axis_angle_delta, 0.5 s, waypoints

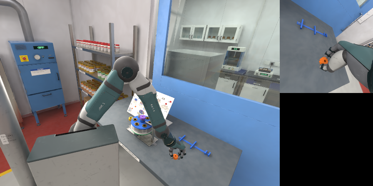R -11 -474 89, 0 0 -100, -18 -98 0, 22, tips 15 27 125, 21 65 126, 4 63 125. Base. Camera -458 -56 729, 85 -33 -40, -34 -94 5

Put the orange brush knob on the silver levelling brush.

position: 12.1 2.1 8.1; rotation: 0.02 -0.03 1.00 14.4; gripper: 0.7; thumb: 0.2 1.5 -0.4; index: 0.0 -1.0 -0.3; middle: 0.0 -0.4 -0.2
base: 0.0 0.0 0.0
